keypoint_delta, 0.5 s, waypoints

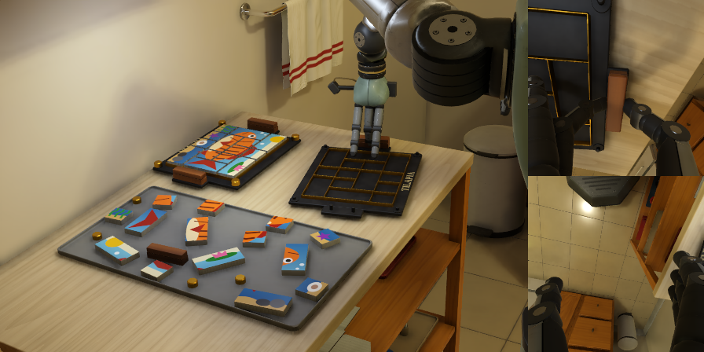R 490 575 1383, 0 100 0, -97 0 25, 126, tips 0 -75 145, 23 74 147, 0 74 147, -23 74 147. L 201 743 1652, 0 100 0, 31 0 95, 13, tips 0 16 144, 23 -87 141, 0 -15 146, -23 -87 141. Base. Camera 1632, -3 45 89, 100 6 0

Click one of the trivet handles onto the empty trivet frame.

R500500501 L501503500495500489503501513t500475487i500497499m500541474r500497499 B500500500
